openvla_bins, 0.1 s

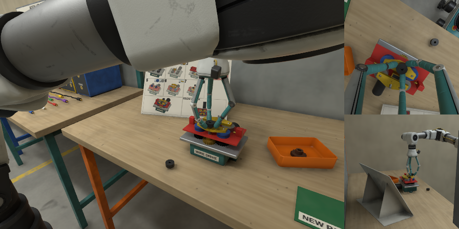R 115 26 542, 5 90 42, -80 -21 56, 22, tips 0 -17 199, 16 8 200, -14 11 199. Base. Camera 1205, -5 -90 -42

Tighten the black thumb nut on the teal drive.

128 128 128 128 128 128 10 128 128 128 128 128 128 128 128 128 128 128 128
